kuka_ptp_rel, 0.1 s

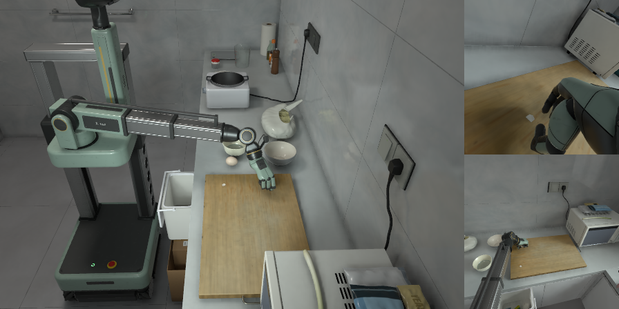R joints -79 88 176 176 150 63 -118, 282 819 34, -3 8 -100, 90 44 1, 12, tips 17 28 106, 18 66 108, 6 43 74, -10 41 66. Torso joints 569. Camera 1381 634 1003, -81 3 -59, 3 100 1

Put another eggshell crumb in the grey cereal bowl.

PTP_REL {A1 -0.21, A2 -0.15, A3 1.7, A4 1.7, A5 -0.12, A6 -0.03, A7 0.29}
GRIP(11.7)
